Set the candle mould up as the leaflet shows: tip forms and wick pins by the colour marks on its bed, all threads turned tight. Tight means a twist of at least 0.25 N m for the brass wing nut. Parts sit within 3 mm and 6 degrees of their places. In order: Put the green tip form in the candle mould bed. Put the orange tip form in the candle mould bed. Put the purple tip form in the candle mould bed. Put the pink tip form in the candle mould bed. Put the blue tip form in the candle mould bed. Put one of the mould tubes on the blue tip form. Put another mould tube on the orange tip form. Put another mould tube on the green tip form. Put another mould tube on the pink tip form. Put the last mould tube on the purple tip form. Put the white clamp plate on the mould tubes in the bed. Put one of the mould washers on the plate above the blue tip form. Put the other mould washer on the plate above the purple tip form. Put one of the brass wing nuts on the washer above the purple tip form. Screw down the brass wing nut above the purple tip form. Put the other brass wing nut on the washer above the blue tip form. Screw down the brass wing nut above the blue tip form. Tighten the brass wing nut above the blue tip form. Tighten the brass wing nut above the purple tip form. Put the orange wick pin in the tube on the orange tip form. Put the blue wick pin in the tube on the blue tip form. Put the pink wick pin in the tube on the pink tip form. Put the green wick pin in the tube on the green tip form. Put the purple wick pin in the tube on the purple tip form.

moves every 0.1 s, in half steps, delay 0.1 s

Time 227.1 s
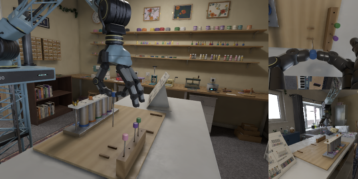C512 R484534377501600499594499465012t500481657i530595676m500516659r470595676e416408448

R421472577501502502500e425440549
R421474577e420442543
R423474577501500502500e416444538
R422472579e411446534
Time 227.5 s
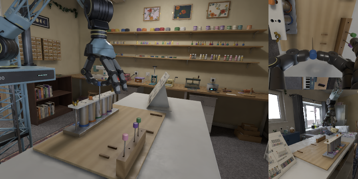C512 R467527393501600500593499464012t500481657i530595676m500516659r470595676e399395458

R423472577e408448529
R423474575e406452520
R428478573e407458512
R446496555
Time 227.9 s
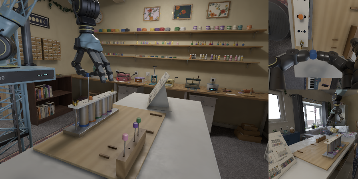C512 R451521409501600500593499465012t500481657i530595676m500516659r470595676e379383464

R467512534
R485516514
hold
hold
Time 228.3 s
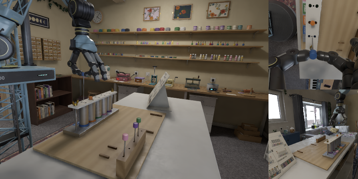C512 R444522416500600500594500465012t500481657i530595676m500516659r470595676e369379465

hold
hold
hold
R501510504
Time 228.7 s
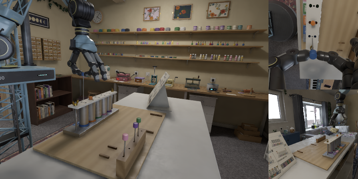C512 R444522416500600500594500465012t500481657i530595676m500516659r470595676e369379465

R500516506
R501516504
R498512499
R497512495
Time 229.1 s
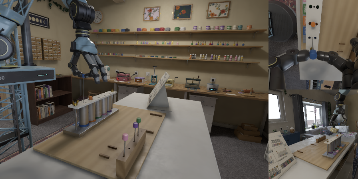C512 R444525417500600500594500465012t500481657i530595676m500516659r470595676e371380465

R499512496
R501512498
R500510500
R500508500
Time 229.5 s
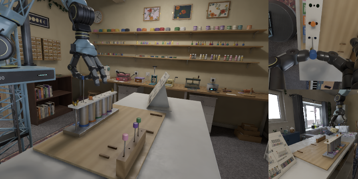C512 R444527416500600500594500465012t500481657i530595676m500516659r470595676e373381465

hold
hold
hold
R496522499
R497548497502500499500
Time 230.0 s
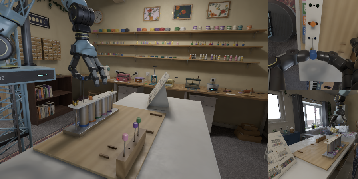C512 R444527416500600500594500465012t500481657i530595676m500516659r470595676e373381465

R497576497503500497500e552524494
R497592495504500495500e564530490
R497590497
R498578499
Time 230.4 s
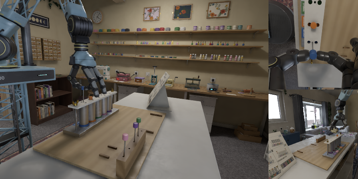C512 R444541416501600502594499465012t500481657i530595676m500516659r470595676e384386464

R500556500
R500538500
R498520499
R498508499
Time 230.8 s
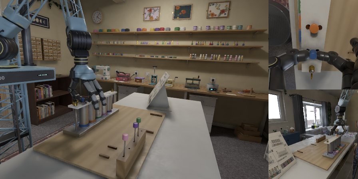C512 R443554416502600502594499465011t500481657i530595676m500516659r470595676e393391462

Rt500505498i500499500
hold
Rt500504499m500493497
Rt500501500i500501500m500497499
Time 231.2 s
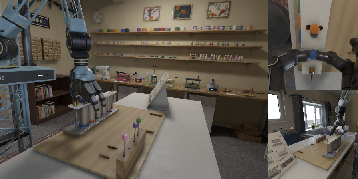C512 R443555416502600502594499465007t500483656i530594676m500514659r470595676e394391461

R500500500t500500499m500499499
Rt500499499m500499499
hold
Rt500500499m500499499
Rt500498500m500501499
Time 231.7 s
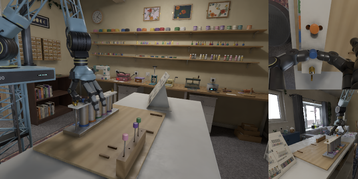C512 R443554416502600502594499465013t500480657i530595676m500517659r470595676e394391461

Rt500493501i500510495m500506499r500510495
Rt500490502i500519490m500509500r500517491
Rt500492501i500520488m500508501r500517490
Rt500494501i500515490m500504501r500516489
R501492498t500496501i500506495m500501501r500514490
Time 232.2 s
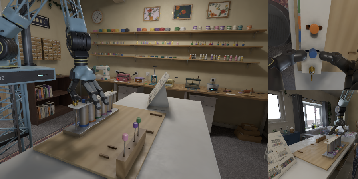C512 R443554416502600502594499465028t500473657i530613667m500524659r470609669e393391461

R501470496i500506495r500510492
R514458481t500501500i500505496r500506495
R536462454t500503500i500505496e505502497
R561478428i500505496e537522488
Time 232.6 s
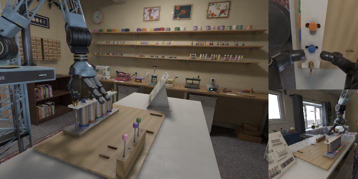C512 R444549414503600502594498465032t500470658i530618663m500525660r470623658e390389461

R571496417499500502500i500505495
R572506413
R572508411i500504496
R572508411498500499500i500503497e563548462
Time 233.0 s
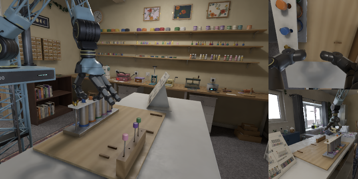C512 R458546398501600502594500465030t500472658i530621661m500525660r470624657e401396457

R572508413i500503497e561552462
R574508413498500499500e557554456
R572508411i500503497e554554451
R572506411498500499500i500503497
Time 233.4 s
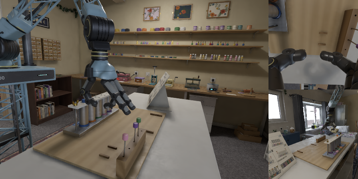C512 R474547379500600502593500465029t500472658i530619662m500525660r470624657e415407448

R572506413i500506494
R572508413i500507494
R572508413498500499500e542566442
R561514428i500505496e537564453
